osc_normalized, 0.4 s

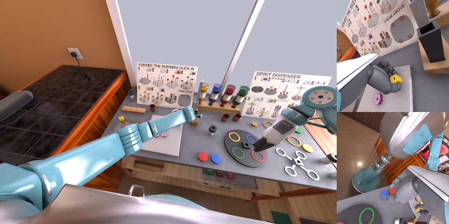R 347 -313 202, 0 0 -100, -59 81 0, 10, tips 15 29 124, 16 65 125, 6 44 74. L 549 22 29, 0 0 -100, -84 -54 0, 25, tips 15 -25 124, 21 -64 126, 4 -66 125. Base. Head 9 49. Camera 111 11 621, 65 10 -75, 15 -99 0

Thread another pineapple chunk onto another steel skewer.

[0.000, 0.000, 0.000, 0.000, 0.000, 0.000, 0.78, 0.000, 0.000, 0.000, 0.000, 0.000, 0.000, 0.000, 0.000, 0.000, 0.001, 0.002, -0.004, 0.000, 0.000, 0.000, 0.88, 0.001, -0.017, 0.000, 0.000, 0.027, -0.001, 0.000, 0.029, 0.000, 0.000, 0.000, 0.000, 0.000, 0.000]
